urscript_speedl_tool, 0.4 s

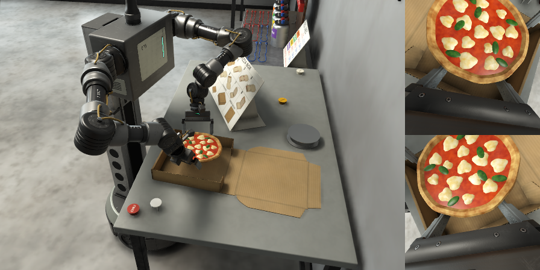R -68 939 1006, 25 87 43, 86 1 -51, 110. L -25 939 1166, 0 87 -50, -100 0 0, 110. Base. Camera 1022, 0 62 78, 100 0 0

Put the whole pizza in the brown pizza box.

speedl(in_tool([-0.063, 0.001, 0.105, 0.00, -0.03, 0.00]), a=5) # right
rq_move(0) # right
speedl(in_tool([-0.061, 0.000, 0.105, 0.00, -0.02, 0.00]), a=5) # left
rq_move(0) # left
set_base([0.000, 0.000, 0.000])
